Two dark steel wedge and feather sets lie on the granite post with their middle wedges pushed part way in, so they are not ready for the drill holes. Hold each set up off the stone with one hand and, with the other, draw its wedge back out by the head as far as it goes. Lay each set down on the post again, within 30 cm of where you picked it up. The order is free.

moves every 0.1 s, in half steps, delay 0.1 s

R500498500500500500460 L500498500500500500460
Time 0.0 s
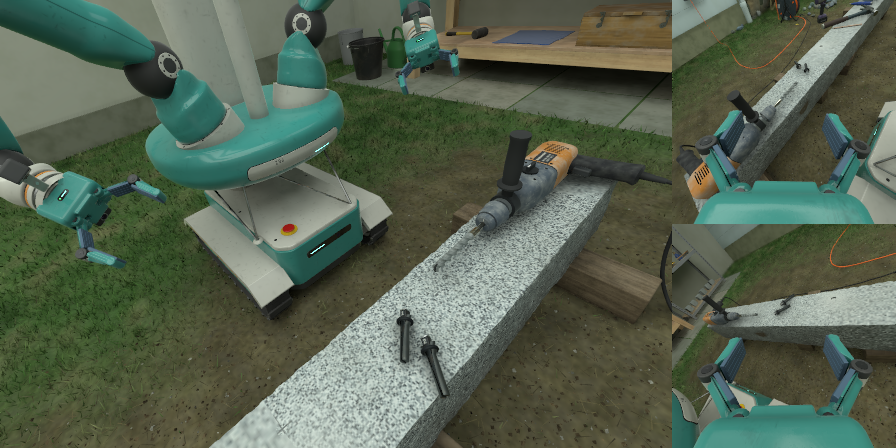C538 R420563342589536472458542419096e367473378 L541556439496538408405527515096e529465511

R512504497503500503460 L501500489503502499460
R535514492508502510460 L499502473506508496460
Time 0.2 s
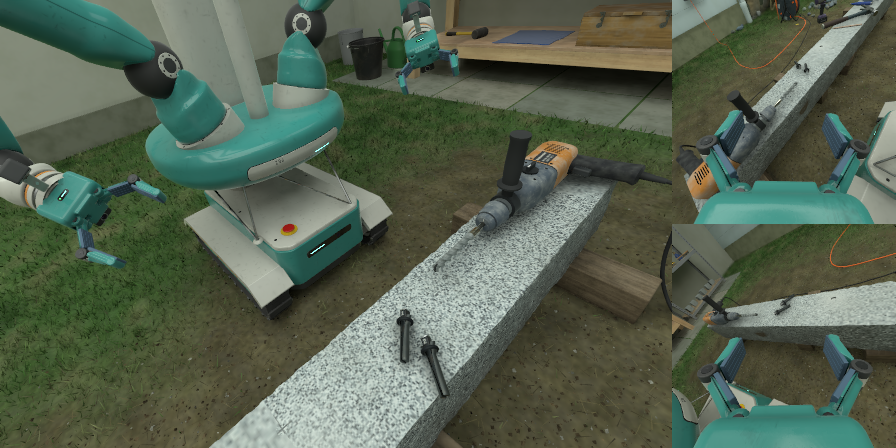C538 R421563342589537472458542420094e367472378 L541556438495539408405527516089e529465511

R559524486516504518460 L499506453510514493460
R577530480520504524460 L500508438510516492460
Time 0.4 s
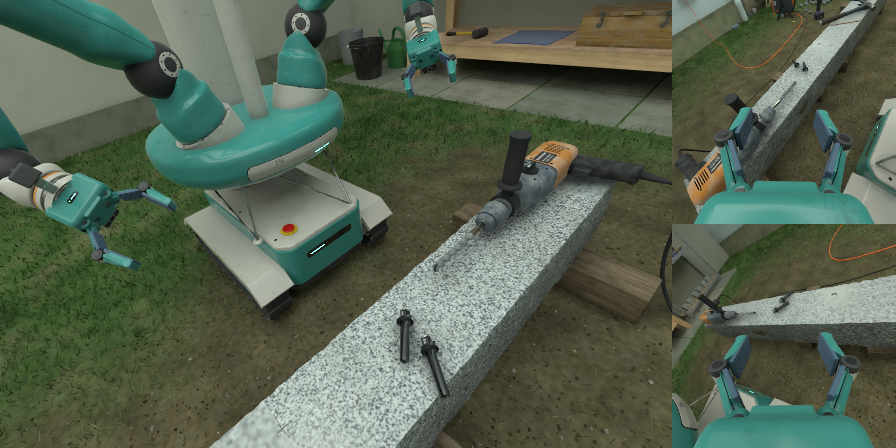C538 R425565341587541473455543422078e369472377 L541556435493541409406528520070e529465510

R587534478521504527469 L499510431510518492471
R591534478521506527500 L499510431513518491500
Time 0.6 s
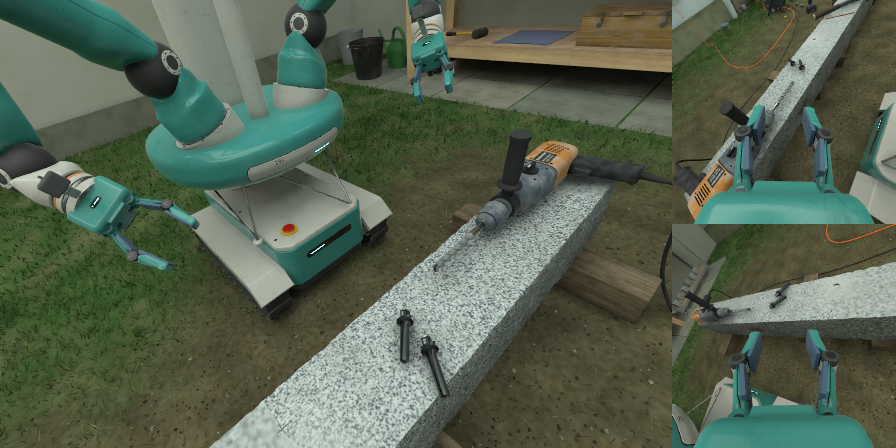C538 R434569339582551475450544425050e374471376 L541558428488545411409530527041e530466505

R591532478519506526500 L499510431514516489500
R590532477519508526500 L499508429512516488500
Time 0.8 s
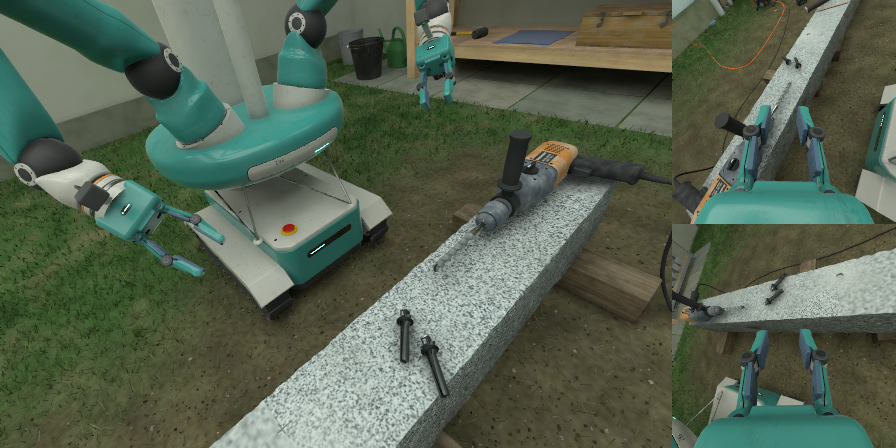C538 R447574336575563479443544431040e385471372 L541559418483551416413532537034e531466497

R590532477517510525500 L501508430511514490500
R590532476512512526500 L500510432511514490500
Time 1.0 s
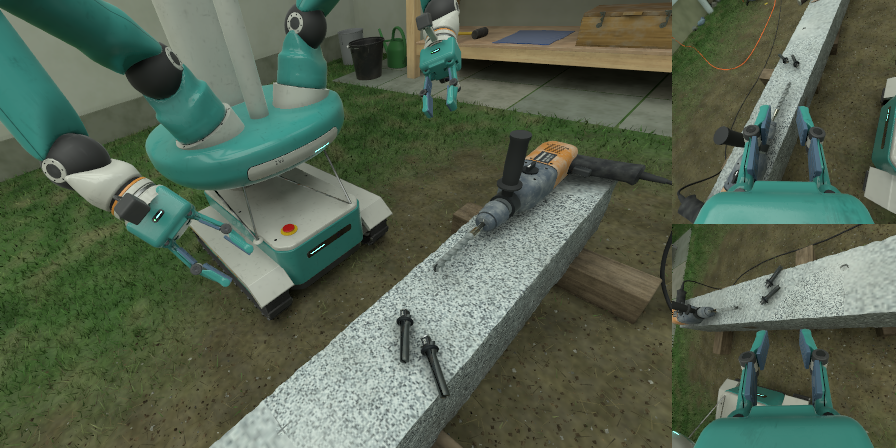C538 R454577334569569481438544434040e389472370 L541560412481554418415533542034e532467494

R590530476511512525500 L499510431510514487500
R590530476507514523500 L499508431509514486500
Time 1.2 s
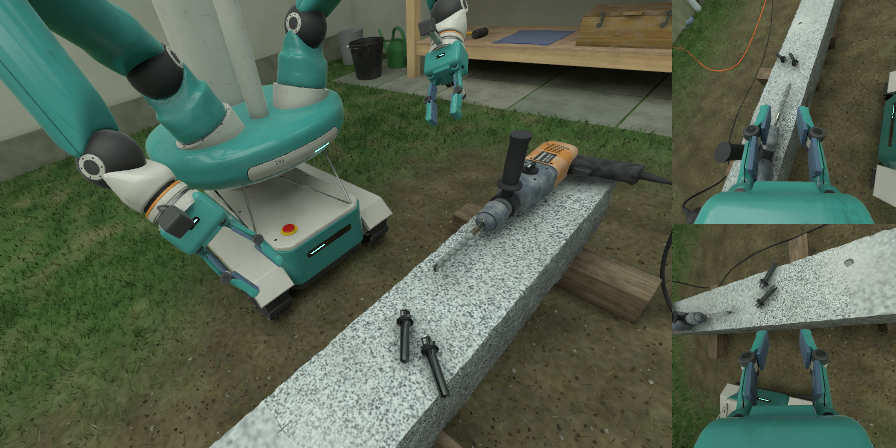C538 R464581332562576481432540439040e398473368 L541562405479559422419535547034e532468488

R576526478502514519500 L501506441508510488500
R554518483500512513500 L501504459506508492500
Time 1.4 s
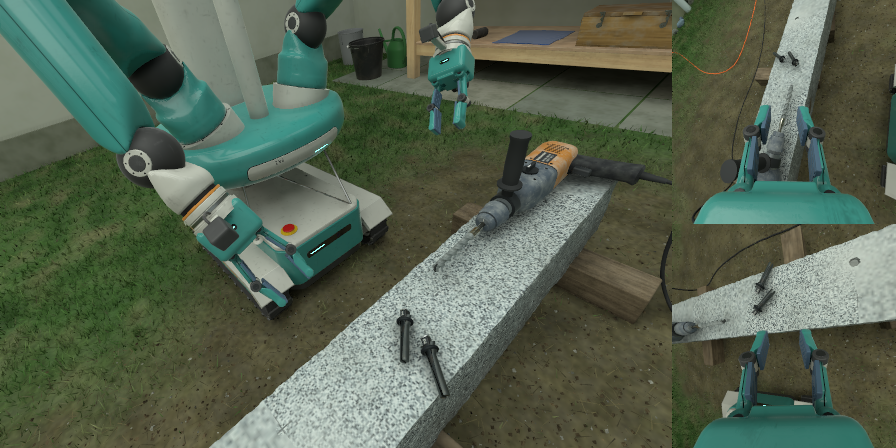C538 R474584330554582480426536444040e407476366 L541563398478562425423537553034e533470483

R540510485499510511500 L499502469503506493500
R536508488498510510500 L500500471503504495500
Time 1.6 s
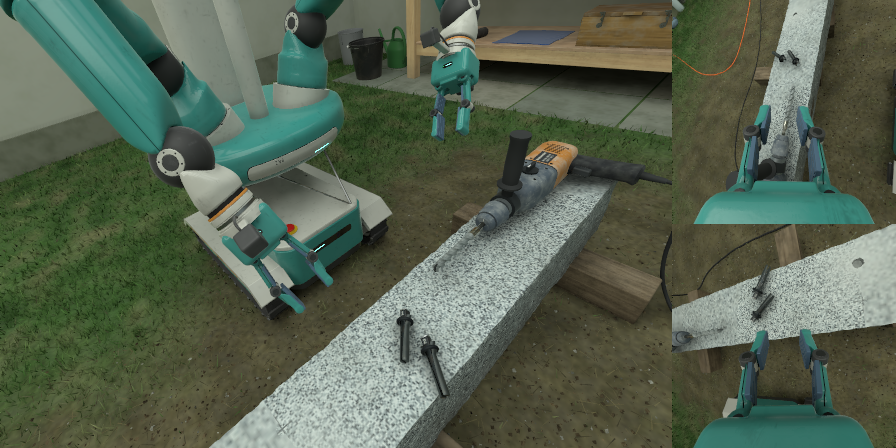C538 R478586328550584478422532447040e414479365 L541564394478564427426538556034e532471479

R539510487498510510500 L500502471503504495500
R556518484495514511500 L501504459504506491500
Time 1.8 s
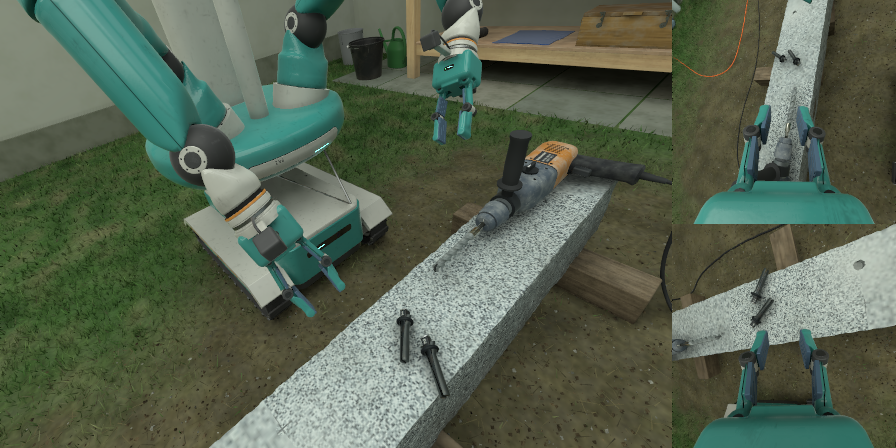C538 R482588327545586476419529449040e418480365 L541564390478566428427538557034e532472476

R574528477489520515500 L501508441506510487500
R584534475484526515500 L501510430507510485500
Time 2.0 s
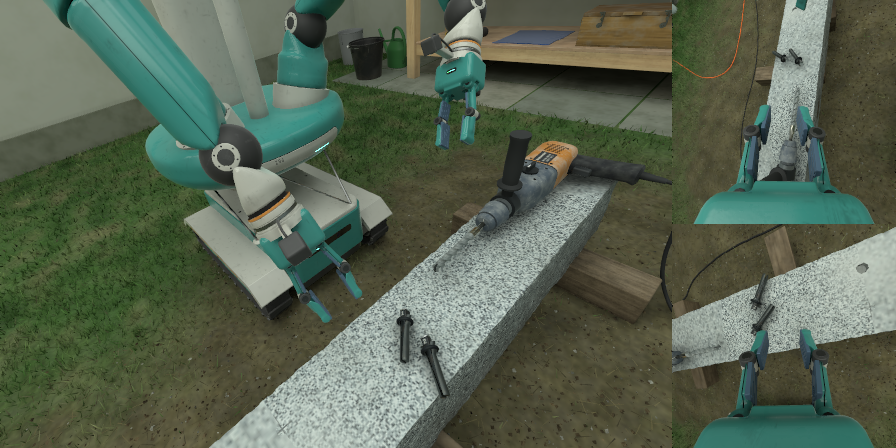C538 R489590325540587472415524454040e424483365 L541565385478568430431540560034e532473473

R582532474481528513500 L501508430505510485500
R575530475479528512500 L499506431503510484500
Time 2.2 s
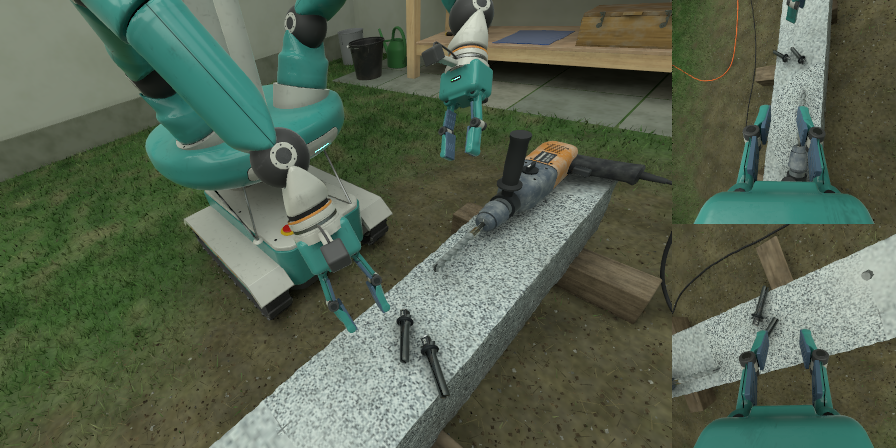C538 R498595323532588464409517461040e434488366 L541566378479571432435542564034e532475467

R570530477477526511500 L499508429503510484500
R564530481476526509500 L499508429503510484500
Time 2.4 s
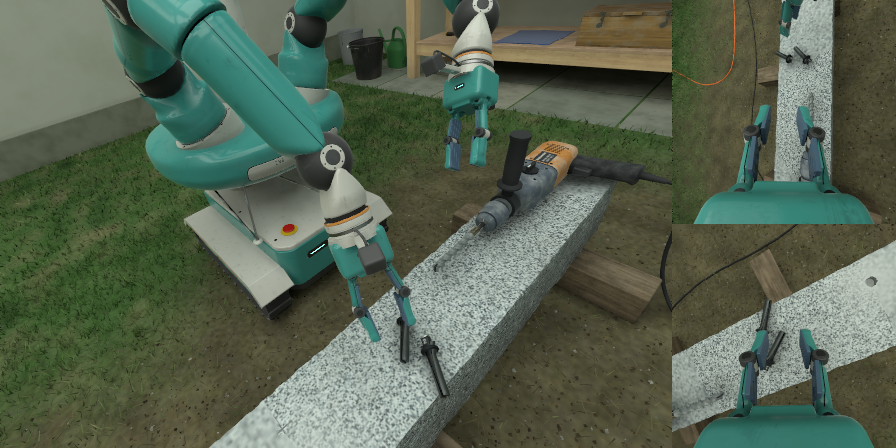C538 R506598320524586454405510469040e444495368 L541568370481573434441545567034e531478461

R559532483474526508500 L501508430503508484500
R548526487475522506500 L502506439502506486500
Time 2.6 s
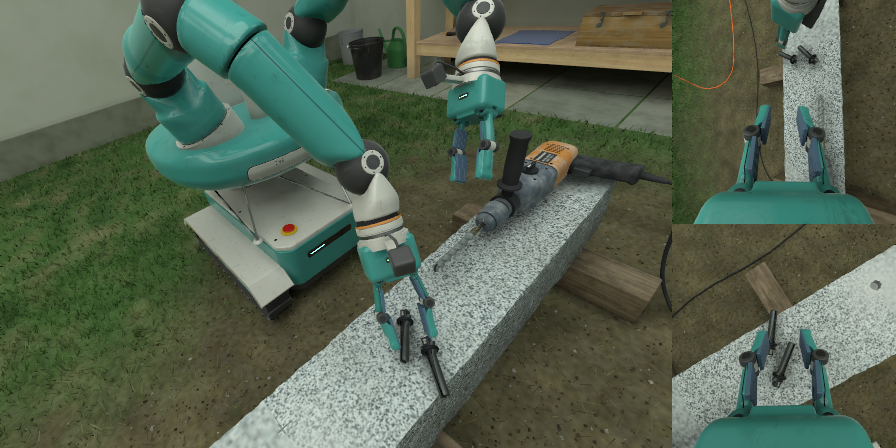C538 R512602318516582445403504478040e452503371 L541569363483575436446547570034e529482455

R535520490480516504500 L500504452501506487500
R519510493488510501500 L499500473502504492500
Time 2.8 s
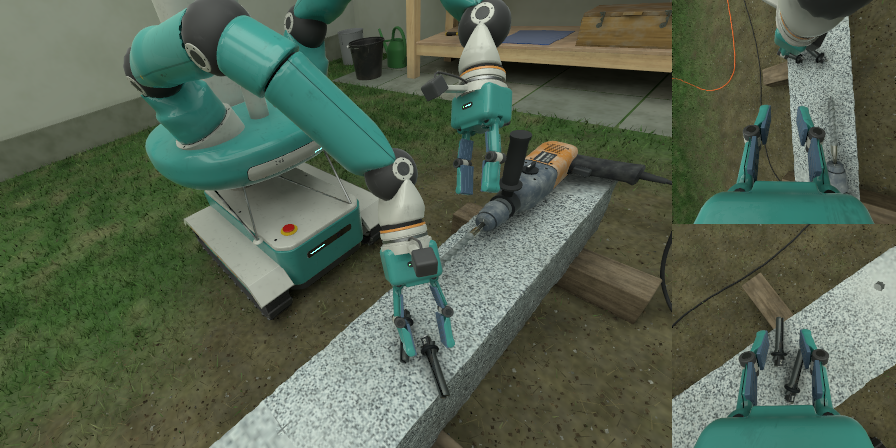C538 R517605317510578438401501485040e459512374 L542570356485576437450549572034e528485450

L500498491
hold
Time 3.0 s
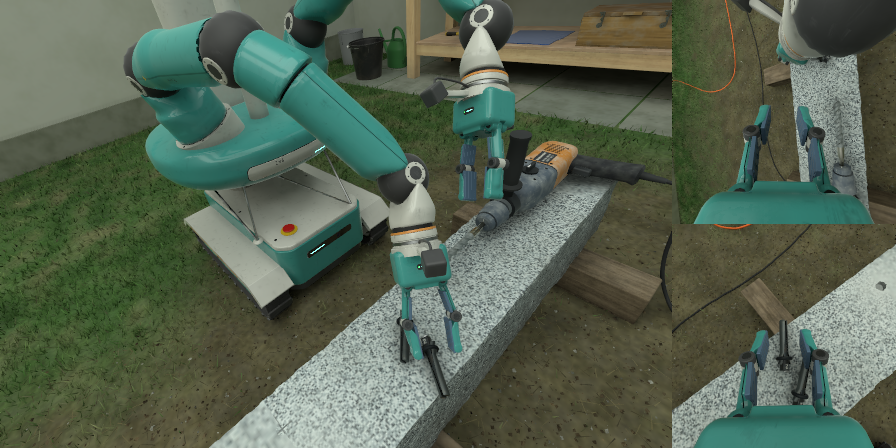C538 R519606317507576435401500488040e462517376 L542570354486577438452549573034e527487447

R500496500 L500496500
R501498498
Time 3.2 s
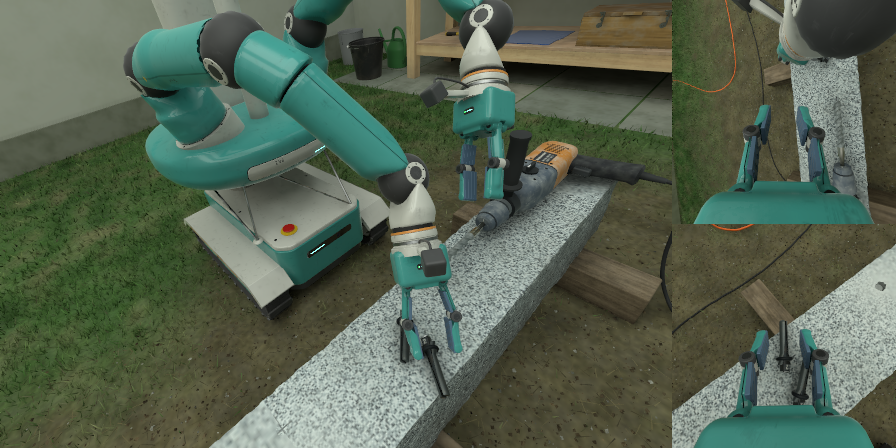C538 R519606317508576435401500488040e462517376 L542570354486577438452550572034e527488447

R501514494
R501534487
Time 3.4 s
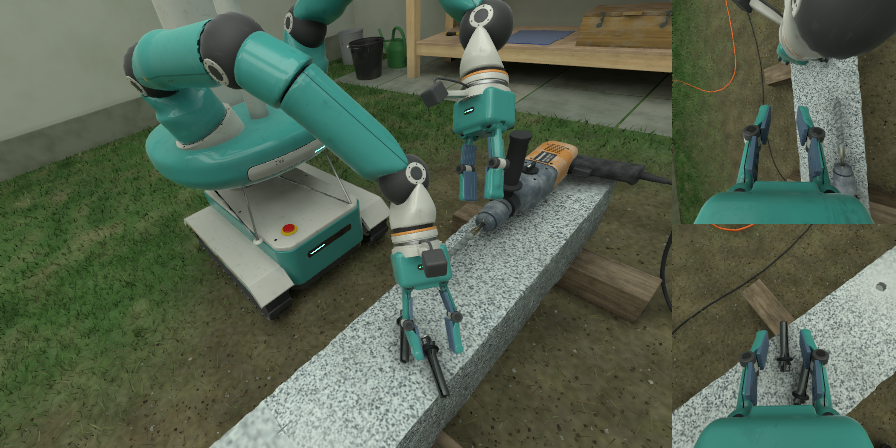C538 R519606316508576435401500488040e462517376 L542570354486577438452550572034e527488447

R503544484
R503540484498500499500
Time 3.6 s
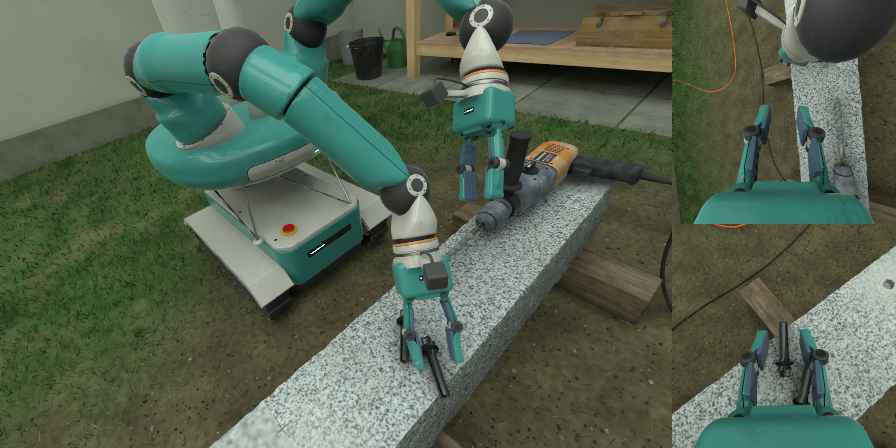C538 R519611315507576435401500488040e463521376 L542570354486577438452550572034e527488447

R501530487
R502520492
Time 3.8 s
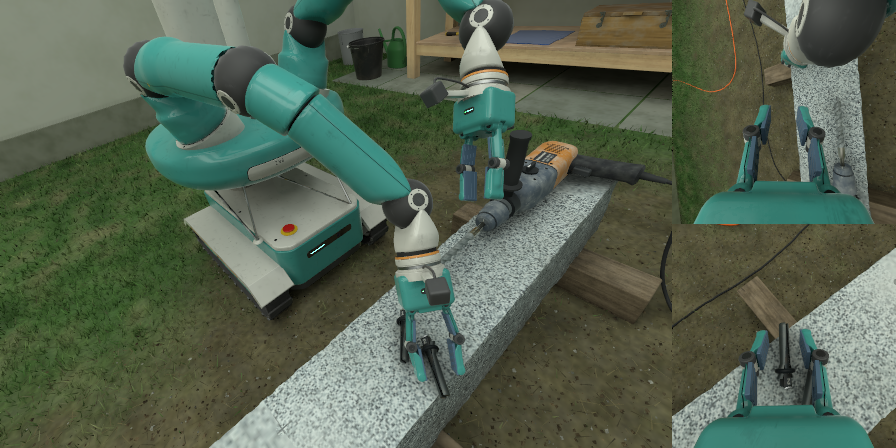C538 R520616313507576435401500488040e463527376 L542570354486577438452550572034e527488447

R502508496
hold
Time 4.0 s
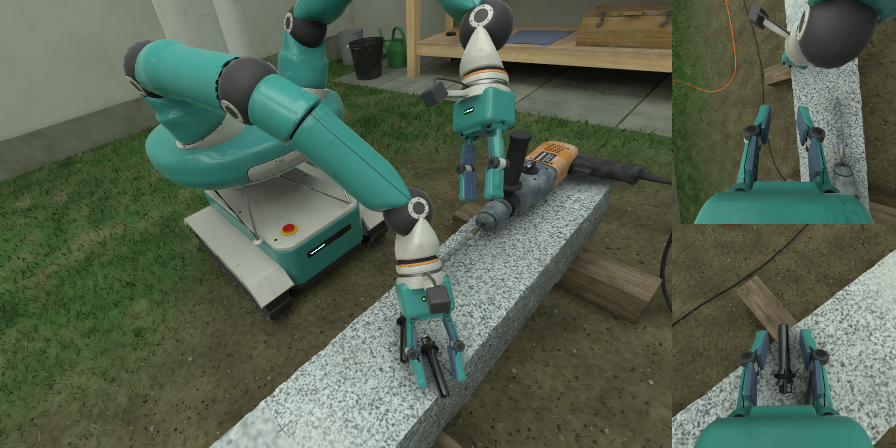C538 R520618312508575435401500488040e463531377 L542570354486577438452550572034e527488447

hold
R500496500500500500460
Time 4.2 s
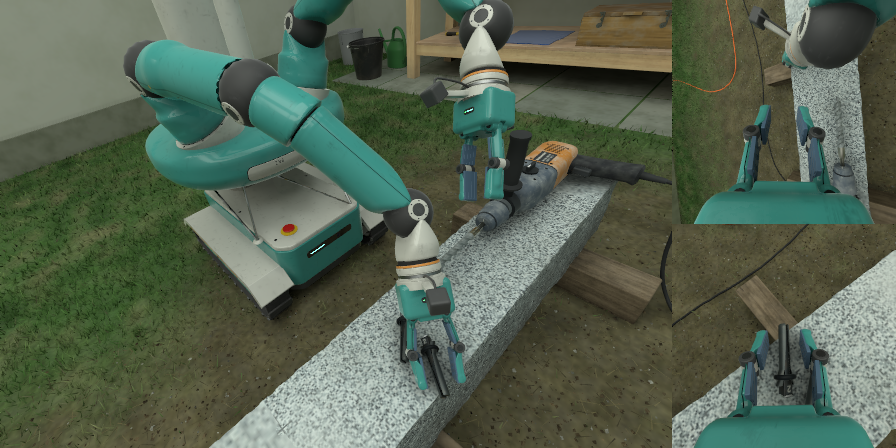C538 R520618312508575435401500488040e463531377 L542570354486577438452550572034e527488447

hold
hold
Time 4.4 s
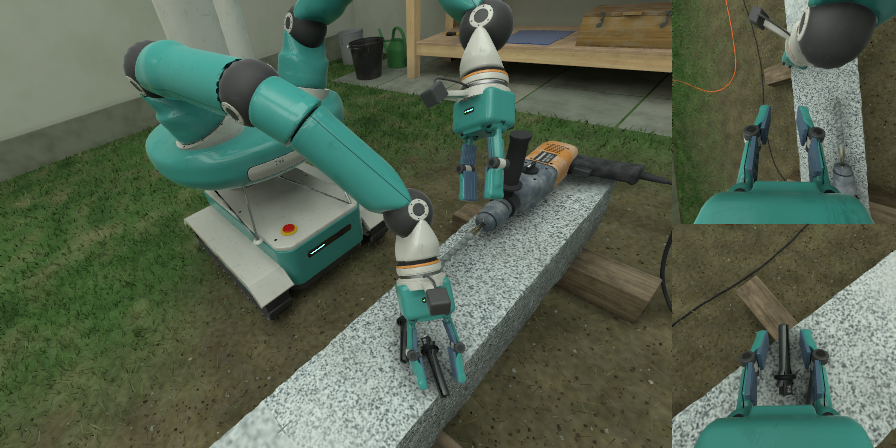C538 R520618312508575435401500488038e463531377 L542570354486577438452550572034e527488447

hold
hold
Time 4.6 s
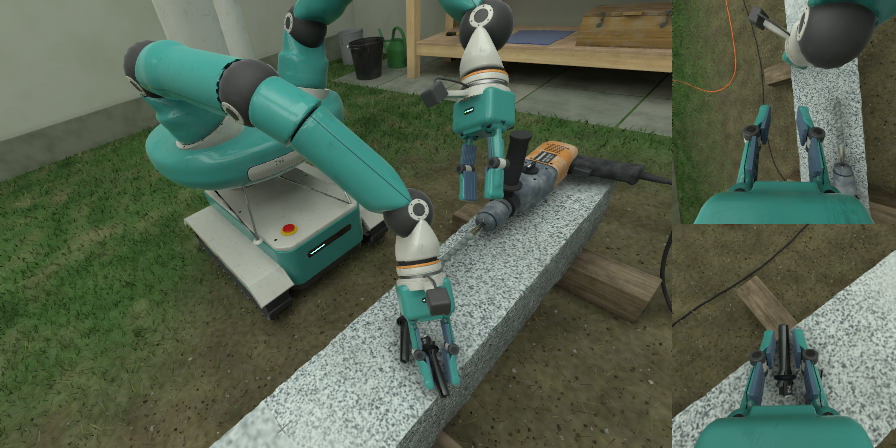C538 R520618312508575435401500488016e463532377 L542570354486577438452550572034e527488447

hold
hold
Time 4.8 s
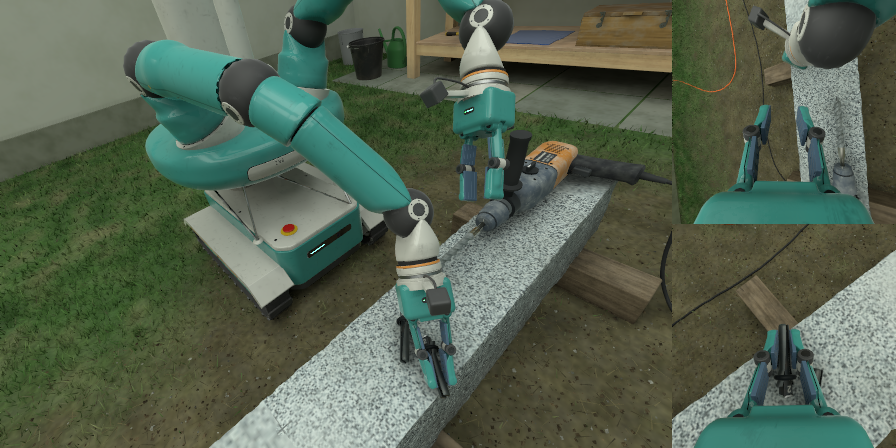C538 R520618312508575435401500488014e463531377 L542570354486577438452550572034e527488447

hold
hold
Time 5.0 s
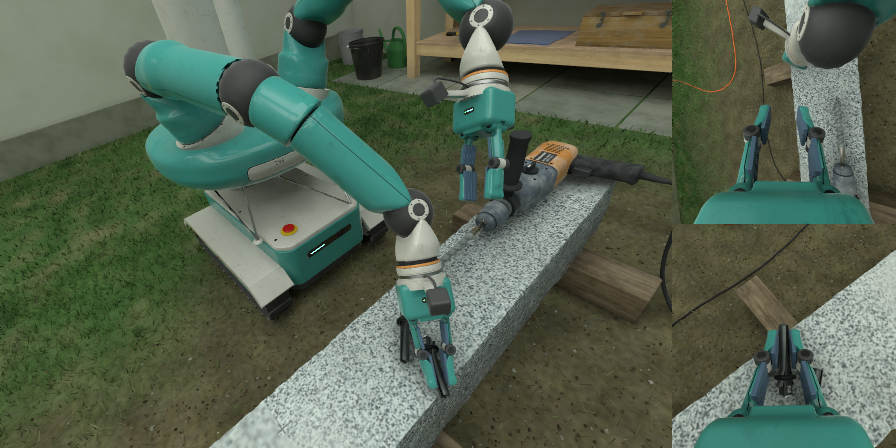C538 R520618312508575435401500488013e463532377 L542570354486577438452550572034e527488447

hold
R499494502
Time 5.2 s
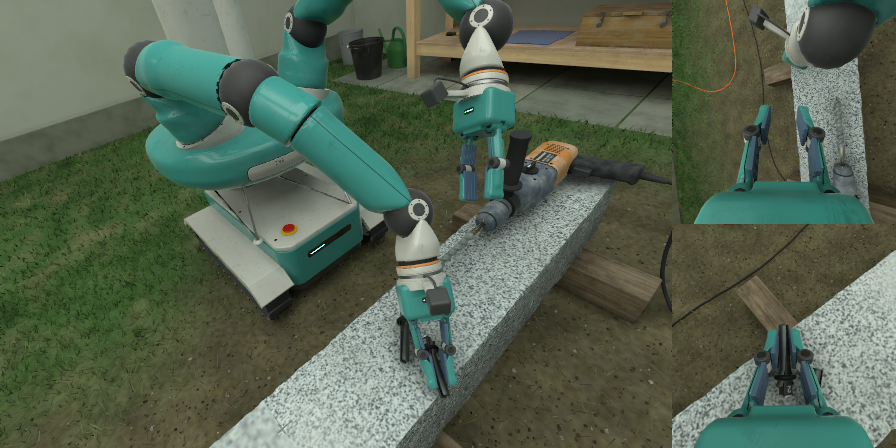C538 R520618312508575435401500488013e463532377 L542570354486577438452550572034e527488447

hold
hold
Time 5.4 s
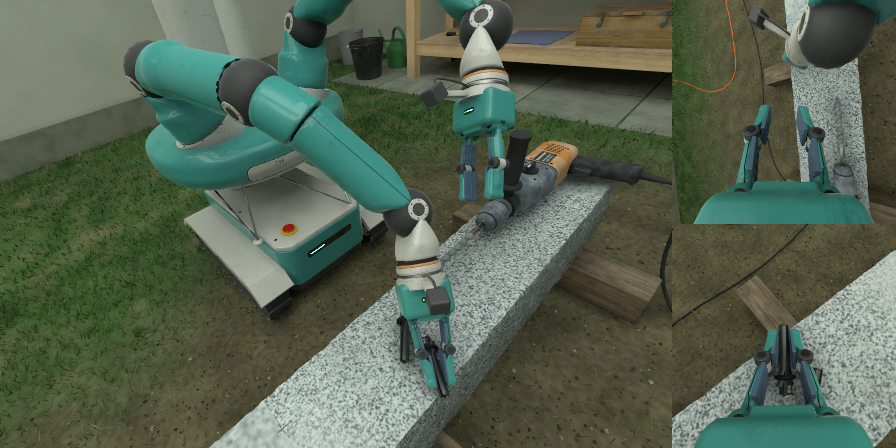C538 R520618312508575435401500488013e463531377 L542570354486577438452550572034e527488447

hold
R499480502503498499500
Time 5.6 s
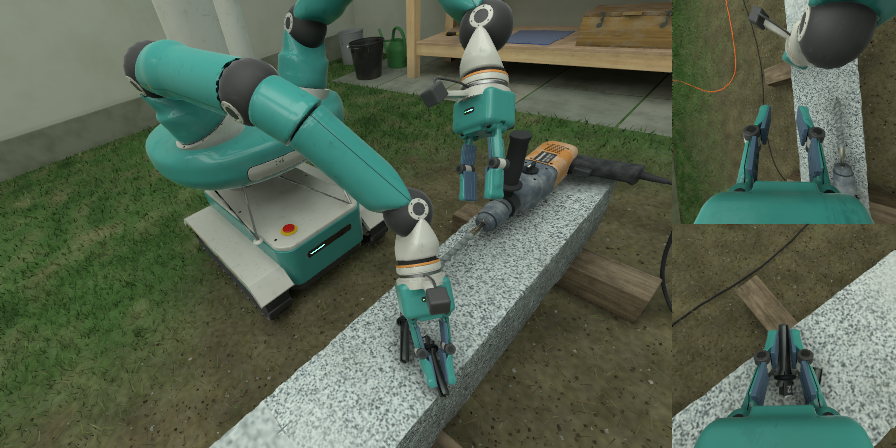C538 R520618312508575435401500488013e463531377 L542570354486577438452550572034e527488447

R497466503506498496500
R492458507513496491500
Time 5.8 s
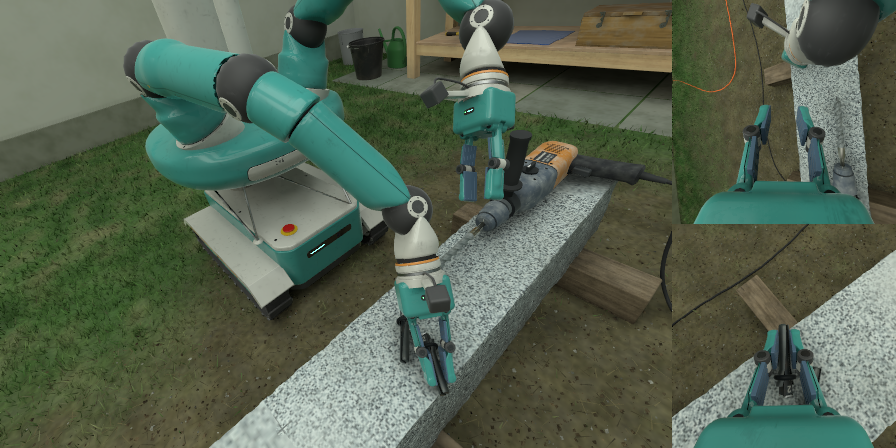C538 R520616312509576436401501488013e463530376 L542570354486577438452550572034e527488447

R488462512521494488500
R484464517527492484500
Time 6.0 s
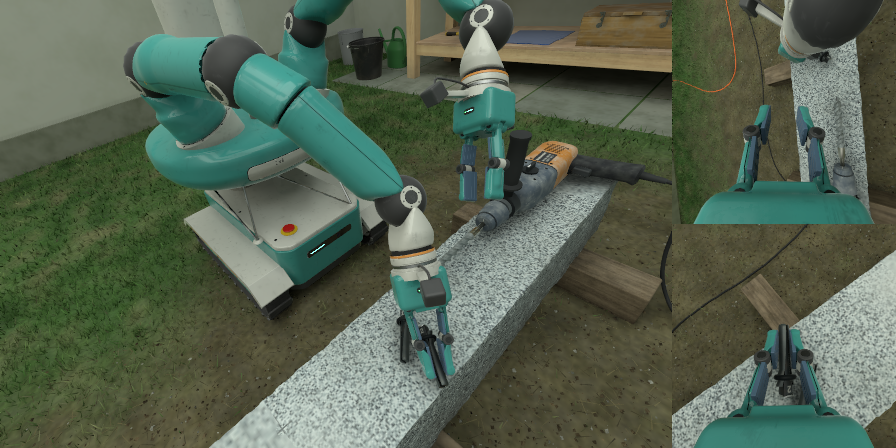C538 R519612313513579440401505486013e461523374 L542570354486577438452550572034e527488447

R480466519529490480500
R477470522530490478500
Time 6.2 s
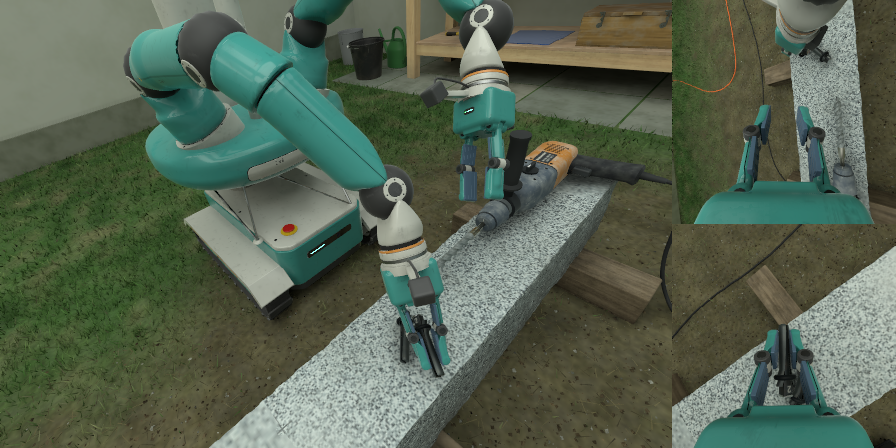C538 R516608316522584451403515483013e455512370 L542570354486577438452550572034e527488447

R473470525528490478500
R470470528527490475500
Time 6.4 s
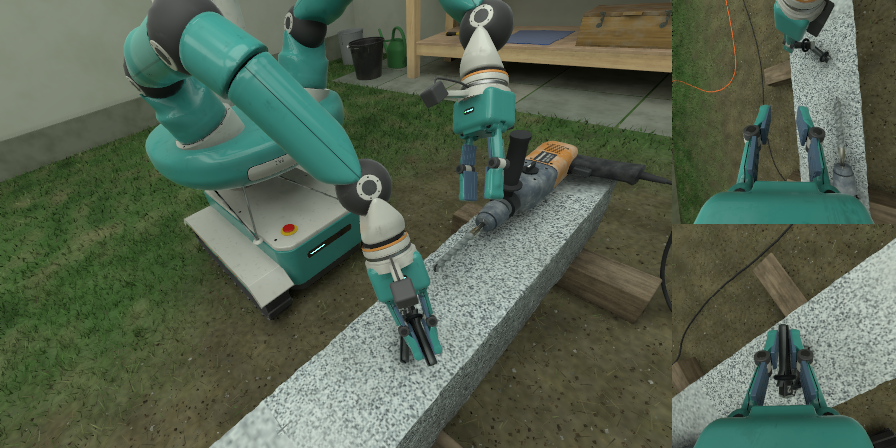C538 R515606318528587458404522482013e452509368 L542570354486577438452550572034e527488447

R468470531526492472500
R465466532521494468500
